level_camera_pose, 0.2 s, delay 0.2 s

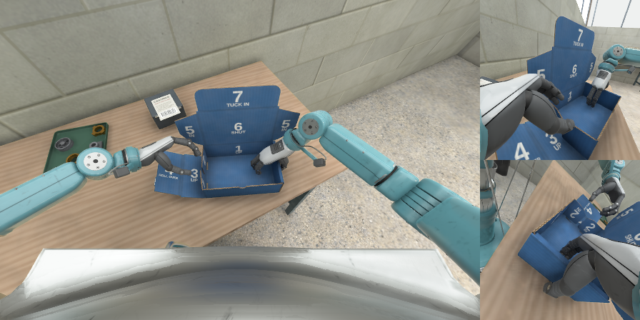R 102 575 295, 6 100 0, -99 6 -9, 60, tips 15 9 124, 21 84 125, 4 84 125. L -141 482 271, 76 63 -17, -33 15 -93, 47, tips 15 -16 124, 21 -77 125, 4 -78 125. Base. Head 0 60. Camera 595, 0 87 50, 100 0 0
R526644324506600500401506491060t500500500i500500500m500500500 L465620318576563483467515407047t500500500i500500500m500500500 B500500500 E500500

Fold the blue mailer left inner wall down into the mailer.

R526647324507600500401507491060m500501500 L455619317567572483447531421047 E499500
